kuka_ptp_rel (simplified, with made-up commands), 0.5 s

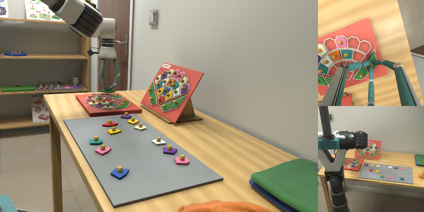R joints 59 5 -76 71 57 -89 37, 607 67 833, 0 0 -100, 90 43 0, 8, tips 0 -8 199, 10 6 199, -9 6 199. Torso joints 448. Base. Camera -68 -1098 1125, 63 73 -26, 76 -64 6

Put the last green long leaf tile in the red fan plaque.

PTP_REL {A1 -0.82, A2 -0.35, A3 -0.27, A4 -1.48, A5 -0.56, A6 1.26, A7 -0.14}
GRIP(0.0)
